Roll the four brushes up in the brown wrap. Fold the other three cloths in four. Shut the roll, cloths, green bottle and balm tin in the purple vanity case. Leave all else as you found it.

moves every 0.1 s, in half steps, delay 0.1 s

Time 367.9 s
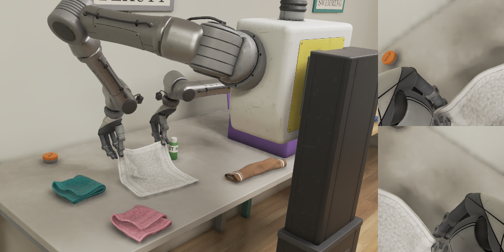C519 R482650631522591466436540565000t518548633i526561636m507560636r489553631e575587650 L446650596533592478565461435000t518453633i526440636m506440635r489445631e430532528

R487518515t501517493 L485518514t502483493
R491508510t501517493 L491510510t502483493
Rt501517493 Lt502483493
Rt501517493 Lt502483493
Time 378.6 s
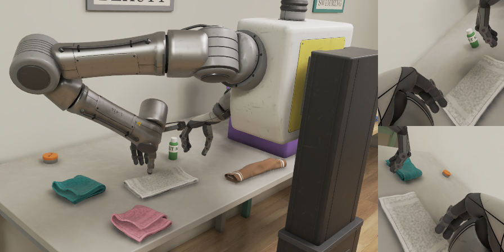C519 R512639594497600494404498529047t513520635i525582636m507582635r489583631e597583656 L475639555506600504537502407047t513481634i525418636m507418635r488417631e420548481

R479474514494482481500t500498500i500501500m500501500r500501500 L492476504482506492500t500501500m500499500r500499500e496436518
R480476510495484484500 L492478504484504493500
R484482510496486486500 L493480502487504494500
R489486509497490489500 L495484503490504497500
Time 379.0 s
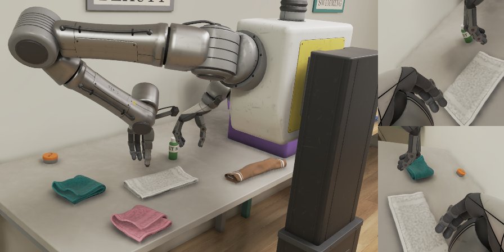C519 R508635596510599491402512517049t513518635i525583636m507583635r489584631e589570660 L473635556512599492533488406048t513482634i525417636m507417635r488416631e419537484

R492490506498494493500 L497490501494502498500
L500494500
L501498498498500499500
R503498499
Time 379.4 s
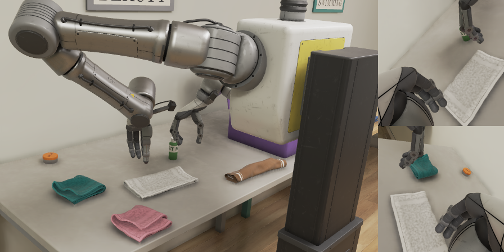C519 R507634597514599490402515514049t513518635i525583636m507583635r489584631e587567661 L472633556513599489532485406048t513482634i525417636m507417635r488416631e420533485

hold
hold
R492502493499494502500 L500500494500506500500i500499500m500499500r500499500
R483504488499488502500 L498500487500512500500t500501500
R473508485499482502500 L495502482500516500500i500498500r500499500
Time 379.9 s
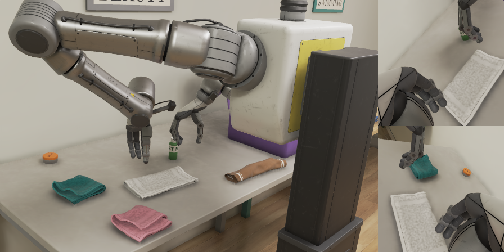C519 R506634596513599491402514511049t513518635i525583636m507583635r489584631e586567661 L472634555512598488529485406049t513482634i525417636m507416635r488416631e420533483

R466510481499480502500 L495504477500520500500t500501500m500499500r500499500
R461514477501478503500 L492504472500524500500t500502500m500499500r500498500
R459516476501474503500 L493504468500526500500
R458518474499472502500 L494506467500528500500t500502500i500498500m500498500r500498500
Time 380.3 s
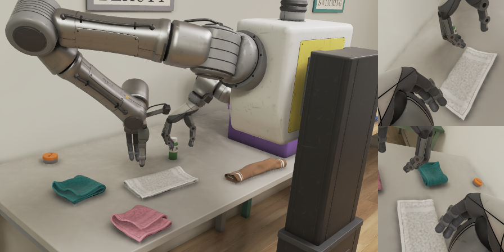C519 R498637593514599493401513496049t513518635i525583636m507583635r489584631e577567659 L470635550510599486514485402052t513483634i525415636m507415635r488414631e420530477

R456520473499472504500e450496486 L494508467500530500500i500499500m500499500r500499500e506480477
R456522473501472504500 L493508464500532500500t500502500i500498500m500498500r500498500e506478481
R456522475501472504500 L493508464500532500500t500501500r500499500e506478483
R458522474499474504500 L495510465500532500500t500502500i500498500m500498500r500498500
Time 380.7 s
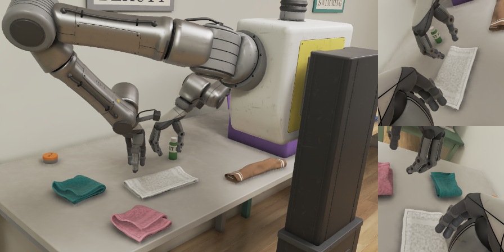C519 R488642587513599496404512475049t513518635i525583636m507583635r489584631e566566656 L468637542507599485492485401055t513485634i525414636m507413635r488412631e422527471

R459522476499476504500 L495510465500530500500r500499500
R461524477499476504500 L497510463500530500500t500502500i500498500m500498500r500498500
R463524478501476503500 L497512463500532500500
R464528476499476502500 L496516461498534499500t500502500i500498500
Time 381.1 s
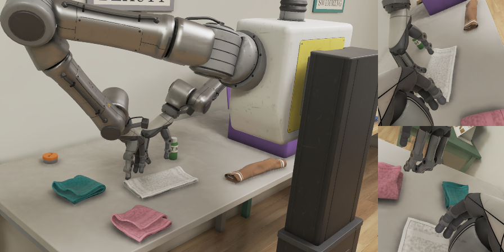C519 R479647582512599498410510458049t513518635i525583636m507583635r489584631e555566651 L467639535503599484470486406059t512487634i525412636m507411635r488411631e423524468

R462530475499476504500 L497520457497536501500m500499500r500499500
R462532475499476504500 L497522457499536502500m500498500r500499500
R466532476501478504500 L499522458500536500500t500501500i500499500r500498500
R473534481501482503500 L502520463500530500500
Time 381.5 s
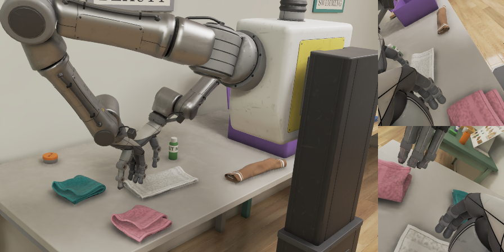C519 R470654577511599500419509442049t513518635i525583636m507583635r489584631e544566644 L465644526498599484446486417062t512488634i525410636m507410635r488410631e423524465

R482536486499486502500 L505518470499524502500
R490534492e474508477 L507514479499514502500e499510497
R499536497e487516483 L508510488499506502500
R503532499e494522487 L509506492
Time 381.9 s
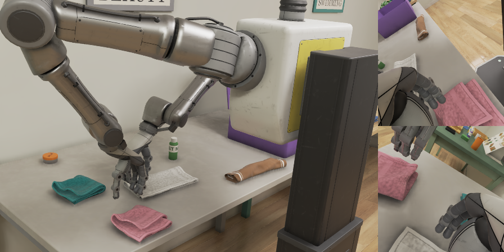C519 R466662575510599501424508436049t513518635i525583636m507583635r489584631e539567640 L465648520496599484435486425063t512489634i525410636m507409635r488408631e423527463

R504528499500500500500e495522488 L508504496
R502516501e498514493
Re497506495
hold
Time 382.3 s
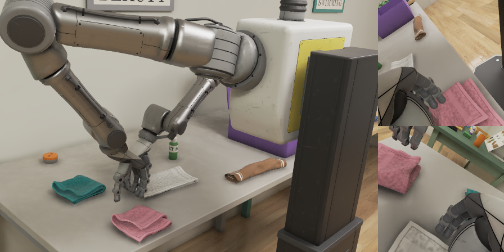C519 R466667575510599501424508436049t513518635i525583636m507583635r489584631e539571639 L466649520495599484435485426063t512489634i525410636m507409635r488408631e423528462

R504498499 L503498499
hold
hold
hold
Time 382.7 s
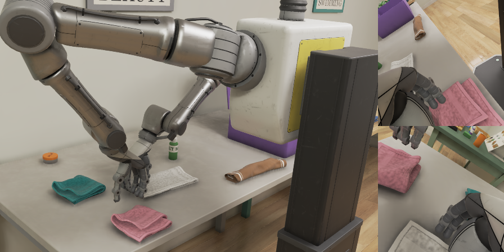C519 R466667575510599501424508436049t513518635i525583636m507583635r489584631e539571639 L466649519495599484435485426063t512489634i525410636m507409635r488408631e423528462

L504498501
R504496499 L506498502
hold
hold
hold
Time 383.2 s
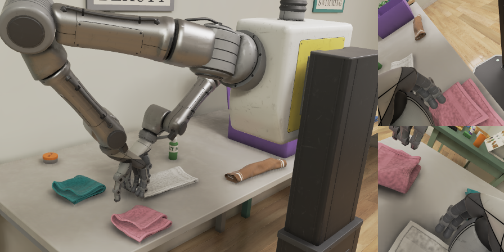C519 R466667575510599501424508436049t513518635i525583636m507583635r489584631e540571639 L466649520495599484435485426063t512489634i525410636m507409635r488408631e423528462

R502502501
R502504501
R504506499
R504506499
R503506499
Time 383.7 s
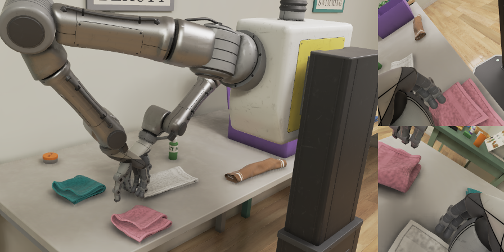C519 R466668575510599501424508436049t513518635i525583636m507583635r489584631e540572638 L466649520495599484435485426063t512489634i525410636m507409635r488408631e423528462

R502506501
R504506501
hold
R503502499
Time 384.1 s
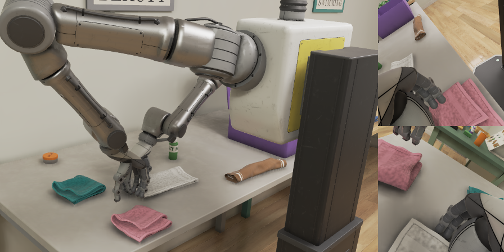C519 R466670575510599501424508436049t513518635i525583636m507583635r489584631e540573638 L466649520495599484435485426063t512489634i525410636m507409635r488408631e423528462

Rt500500499
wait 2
R504500501i500499500r500499500
R506500502t500502500m500499500r500498500
R506500502503500499500i500498499r500496500
R506500502t500508500i500495499m500498500r500494500
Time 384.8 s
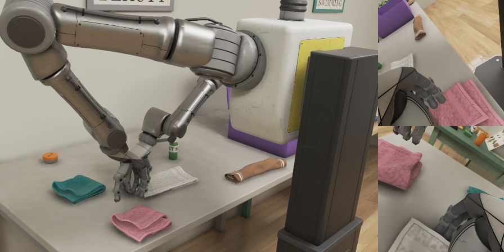C519 R466670575510599501424508436048t513518634i525582636m507583635r489582631e540573638 L466649520495599484435485426063t512489634i525410636m507409635r488408631e423528462

R506500502t501514498i500491498m500496499
R508500502501500498500t501521496i499488498m500493499
R508500502501500496500t501519496i499489499m500493499r500497500
R506498502503500497500t500513497i499492499m500493499r500495500
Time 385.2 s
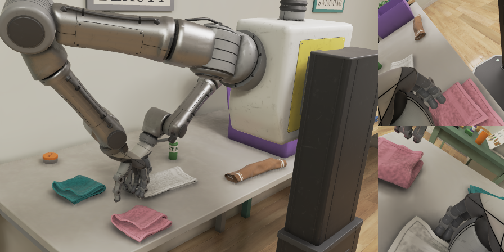C519 R467670576512599502424510436025t516534632i524571634m507577634r489577631e539572638 L466649520495599484435485426063t512489634i525410636m507409635r488408631e423528462

R504498501t499507499i500495500m500494500r500494500
R506498502503500499500t499501500r500494500
Rt499499501i500498500r500495500
R505498504501500498500t499498501i500499500m500498500r500495500
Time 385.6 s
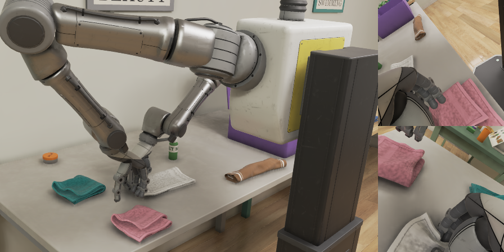C519 R468670576513599504424513436014t517540631i524567634m507571634r489570631e539571638 L466649520495599484435485426063t512489634i525410636m507409635r488408631e423528462

R507500504501500498500t499497501
R508500502503500499500t499499501r500497500
R508500502503500499500t499503500i500497500m500497500
Rt500506499i500495500
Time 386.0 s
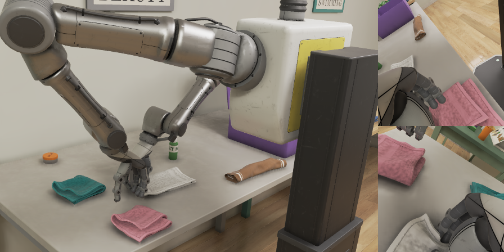C519 R468670577515599505424514436014t517538632i524567634m507570634r489566631e538570638 L466649520495599484435485426063t512489634i525410636m507409635r488408631e423528462

R506500502501500498500t500513496i499491498m500494499r500499500
R506500502t501513495i499491497m500494498r500497500
R506500502501500498500t501513495i499491497m500494498
Rt500512496
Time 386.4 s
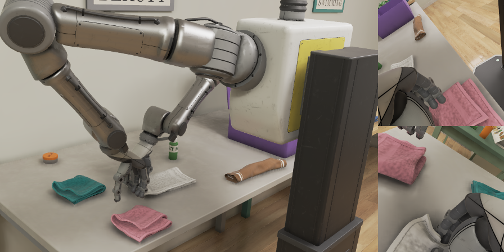C519 R469670577516599505424515436009t517540632i524564634m507568634r489564632e538569638 L466649520495599484435485426063t512489634i525410636m507409635r488408631e423528462

Rt500513496
Rt501514495i499491497m499494498r500498500
R504498501t501514495
Rt501514495
R506500502t501514495
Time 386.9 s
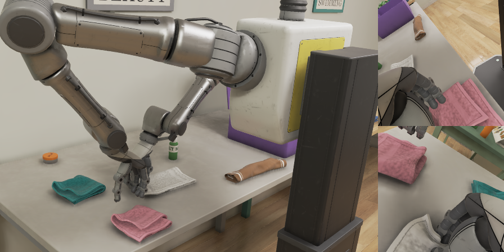C519 R469670577516599506424516436008t517541632i524563634m506567634r489562632e538569638 L466649520495599484435485426063t512489634i525410636m507409635r488408631e423528462

Rt501514495
Rt501514495m500494499
Rt501514495i499490497
Rt501515495r500498499
Rt501515495m500493498
Rt501516494
Rt501516494i499489496m500493497r500498500
Rt501516494m500493497
Rt501516494
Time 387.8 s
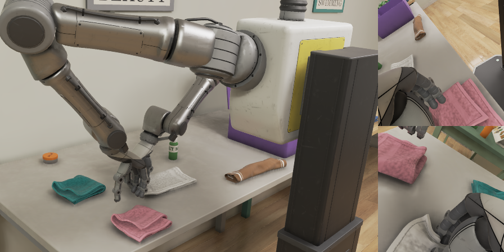C519 R469670578516599505424516436008t517540633i525563635m507566635r489560632e538569638 L466649520495599484435485426063t512489634i525410636m507409635r488408631e423528462

Rt501516494
R506496502t501517494
R508488502499500502500t501517494
R508480502t501517494
R511474504497500503500t501516494m499494498r500498500
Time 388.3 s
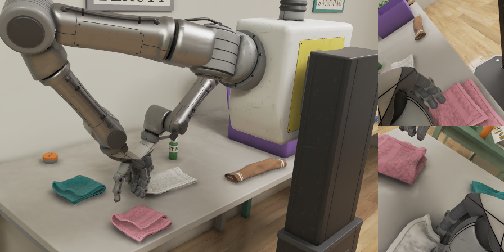C519 R470668578515599505424515436006t517541633i525562635m507564635r489560632e539568640 L466649520495599484435485426063t512489634i525410636m507409635r488408631e423528462

R513468506496500505500t501516494
R514466509496500507500t501516494
R518466510494498506500t501516494m500494498
R520466515491500508500t501516494
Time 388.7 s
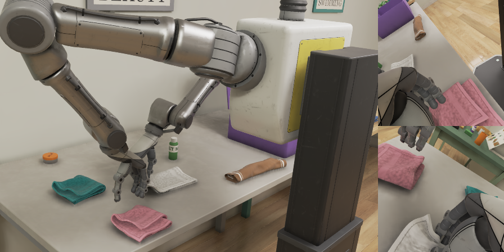C519 R473661580511599502424510436006t517541633i525562635m506564635r489559632e545566645 L466649520495599484435485426063t512489634i525410636m507409635r488408631e423528462

R522466518491500510500t501516494i498489497
R525468519491500510500t501516494
R527474519491500510500t501516494i498488496
R527480521490500511500t501517494m500494498r500498499
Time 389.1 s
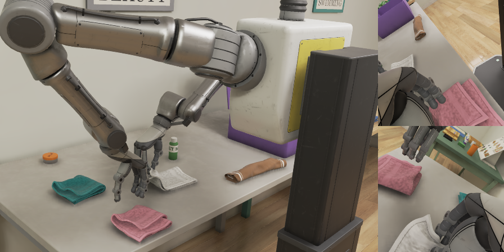C519 R477655583504600496424500436005t517541633i525562635m506563635r489559632e555565651 L466649520495599484435485426063t512489634i525410636m507409635r488408631e423528462

R529484522489500513500t501517494
R532486525487500515500t501517493m500493497
R534488524484500516500t501517493i498488495
R532488525486500517500t501517493
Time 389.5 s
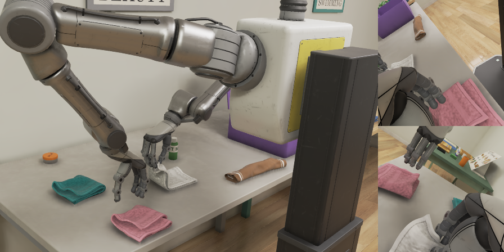C519 R482652588493599487424486436005t517542633i525562635m507563635r489558631e569567656 L466649520495599484435485426063t512489634i525410636m507409635r488408631e423528462

R529492522489500513500t501517494
R522496516491500510500t501517494
R516496509494500506500t501517494
Rt501517494
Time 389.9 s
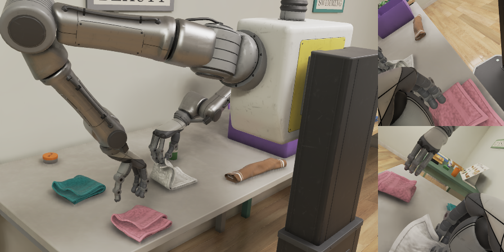C519 R486650591485597480426476437005t517542633i525562635m507563635r489558631e578569659 L466649520495599484435485426063t512489634i525410636m507409635r488408631e423528462

Rt501517493r500498500
Rt501517493
Rt501517493
Rt501517493
R504500501497500501500t501517493
R509500505496500505500t501517493
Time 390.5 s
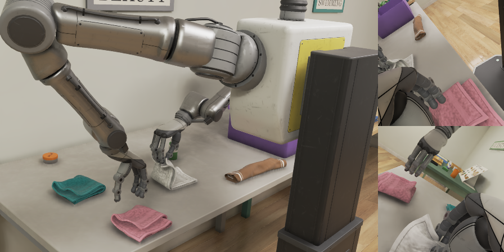C519 R486650591485597480426476437005t517542633i525563635m507563636r489557632e579569659 L466649520495599484435485426063t512489634i525410636m507409635r488408631e423528462

R515502511493500508500t501517493
R522506516490500511500t501517494
R527508519487500515500t501517494
R530510524486500517500t501517494
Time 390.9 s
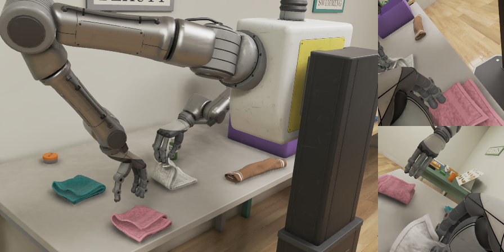C519 R489651594479594475428468439004t517543633i525563635m507563636r489558632e585570660 L466649520495599484435485426063t512489634i525410636m507409635r488408631e423528462

R530514524486500518500t501517493i498487495
R531516523486500517500t501516493
R529516522486500517500t501516493
R527518519487500515500t501516494
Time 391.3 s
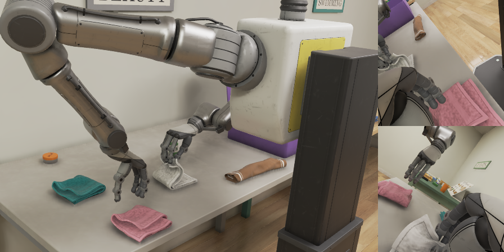C519 R495654599468588465433453443004t517543633i525563635m507563636r489558632e592572660 L466649520495599484435485426063t512489634i525410636m507409635r488408631e423528462

R527524519487500515500t501516494
R525528519487500513500t501516494
R524530518487500513500t501516494
R517528514490500511500t501516494
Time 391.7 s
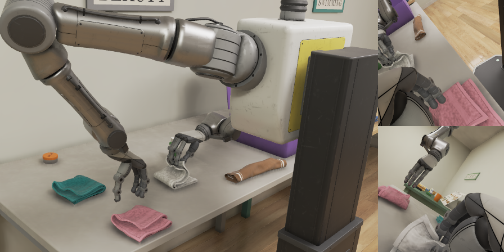C519 R499659603459581458438441448004t517543633i525563635m507563636r489558632e595576659 L466649520495599484435485426063t512489634i525410636m507409635r488408631e423528462

R514526509493500508500t501516494
R509520505496500507500t501516494
R506516502496500505500t501516494
R504508501t501516494
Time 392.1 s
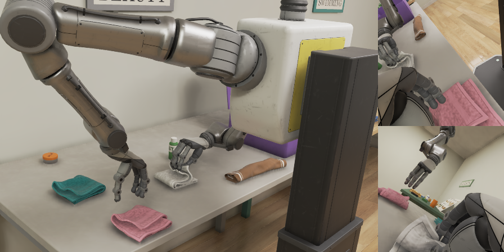C519 R502664604454576454442435451004t517543633i525563635m507563636r489558632e595580657 L466649520495599484435485426063t512489634i525410636m507409635r488408631e423528462

R503502499t501516494
Rt501516494
Rt501516494
Rt501516494
Rt501516494
R500498500t501516494
Rt501516494
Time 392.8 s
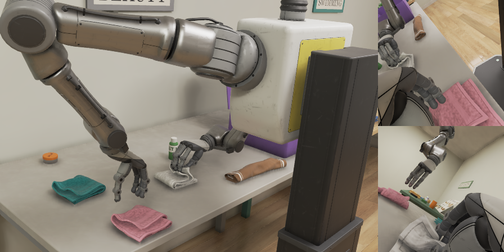C519 R502665604454575453442434451004t517543633i525563635m507563636r489558632e595581657 L466649520495599484435485426063t512489634i525410636m507409635r488408631e423528462

R501500498t501516494
R501500498t501516494
Rt501516494
Rt501516494
Rt501516494
Rt501516494
R501498498503500499500t501512496i498489497m499494498
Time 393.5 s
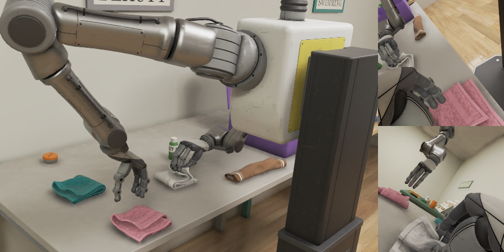C519 R501665604454575453442434451004t518543633i525563635m507564636r489558632e594581657 L466649520495599484435485426063t512489634i525410636m507409635r488408631e423528462

R501498498504500495500t500509497i499490497
R501498498506500494500t500508497i499491497m500495497r500499499
R501498498506500494500t500503499i499496498m500498498r500503499
R501498498506500494500t499496501i499501499m500501499r500507500
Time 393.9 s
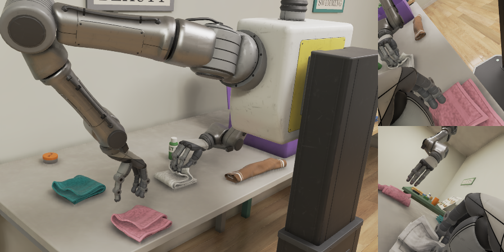C519 R501665604457579456440439449005t517542633i525562636m507563635r489558632e594579658 L466649520495599484435485426063t512489634i525410636m507409635r488408631e423528462

R503498499507500492500t499492501i500505500m500504500r500509500
R506498500507500492500i500504500m500502500
R511500506509500490500t499492500i500507500m500506500r500506500
R515500511510500489500t499497500i500502500m500502500r500502500
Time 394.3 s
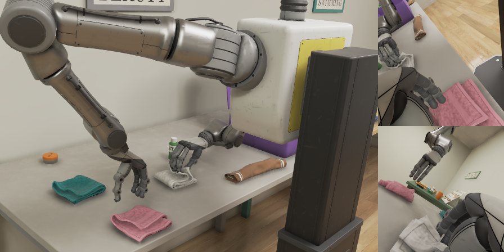C519 R502665605462584461436446446018t516533634i525568635m506567635r489568632e595576659 L466649520495599484435485426063t512489634i525410636m507409635r488408631e423528462

R518498514510500489500t499496500i500504500m500504500r500505500
R522498516510500489500t500498500i500502500r500503500
R522498516509500490500t500497500i500503500m500503500r500504500
R524498518508500490500i500502500m500502500
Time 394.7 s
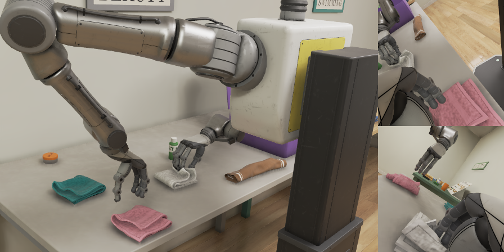C519 R507666609469589467432455442026t515530634i525572635m506572635r489572632e596571660 L466649520495599484435485426063t512489634i525410636m507409635r488408631e423528462

R524498518508500490500
R524498518507500492500t500499500i500501500m500501500r500501500
R522498516507500492500m500501500
R518496514506500494500
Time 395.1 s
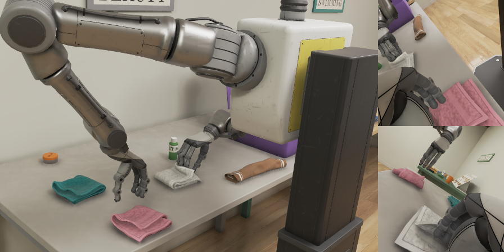C519 R512666613475593472429463440029t515528634i525573635m506573635r489574632e598566662 L466649520495599484435485426063t512489634i525410636m507409635r488408631e423528462

R515496511504498495500
R511500506
R506500502501500498500
hold
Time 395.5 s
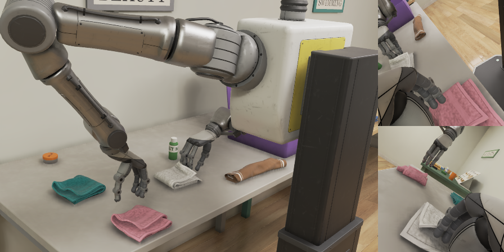C519 R514666614478594473428466439029t515528634i525573635m506574635r489574632e598564662 L466649520495599484435485426063t512489634i525410636m507409635r488408631e423528462

hold
hold
R513498511t500499500i500501500r500501500
R525500521503500499500m500501500
R530500524i500501500
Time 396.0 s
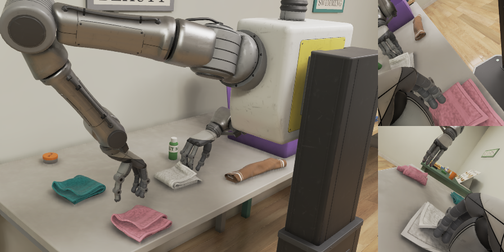C519 R515666616478594473428466439030t515528634i525574635m506574635r489574632e599562663 L466649520495599484435485426063t512489634i525410636m507409635r488408631e423528462

R529500522503500497500t500498500i500502500m500502500r500501500
R519490513504500495500t500498500i500502500m500502500r500502500
R504476501506500494500
R494458494509500490500t499496500i500504500m500504500r500504500
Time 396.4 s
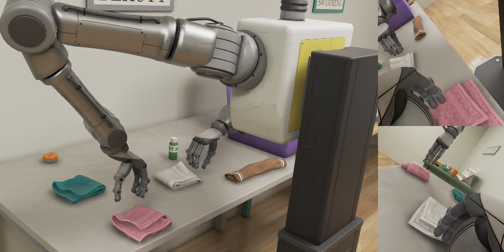C519 R520664620481595476427470439034t515526634i525576635m506576636r489576632e601558663 L466648520495599484435485426063t512489634i525410636m507409635r488408631e423528462

R487444489511500487500t500498500i500501500m500501500r500502500
R482442486511500485500t499496500i500504500m500504500r500504500
R478450482511500487500t500499500i500501500m500501500r500501500
R473458479511498487500t499496500i500504500m500504500r500504500
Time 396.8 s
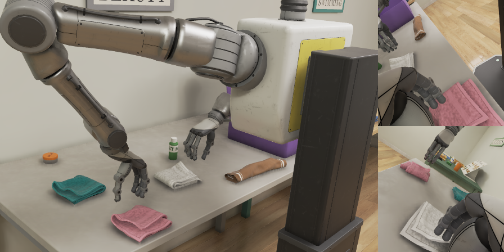C519 R517654618490598484425482437040t514523634i525579635m507579636r489580632e596546665 L466649520495599484435485426063t512489634i525410636m507409635r488408631e423528462

R469460473513498487500t500499500i500501500m500501500r500501500
R464462467513500485500t499496500i500504500m500504500r500504500
R463464465511500487500t500499500i500501500m500501500r500501500
R461470464511500487500t499496500i500504500m500504500r500504500
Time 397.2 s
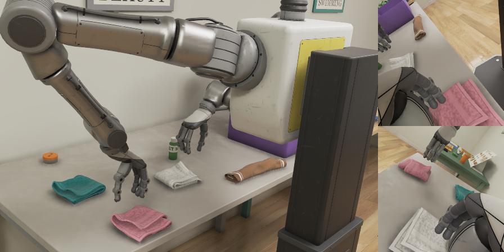C519 R510646613500600492424495436046t514520634i525582635m507582636r489583632e583537663 L466649520495599484435485426063t512489634i525410636m507409635r488408631e423528462

R463478465510500489500t500499500i500501500m500501500r500501500
R464486467509500490500t499496500i500504500m500504500r500504500
R466494470507500492500t500499500i500501500m500501500r500501500
R468500471506500494500t499496500i500504500m500504500r500504500
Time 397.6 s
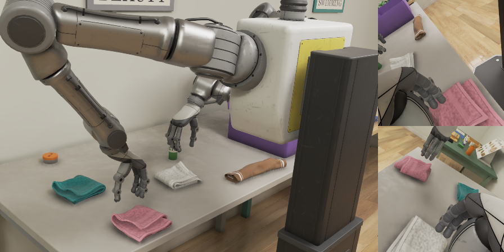C519 R502642606508600499424506436052t513517634i525585635m507586636r489586632e569532660 L466649520495599484435485426063t512489634i525410636m507409635r488408631e423528462

R467502472506500494500t500499500i500501500m500501500r500501500
R472504476506500496500t499496500i500504500m500504500r500504500
R479502481t499493500i500506500m500506500r500506500
R491502489502500501500i500506500
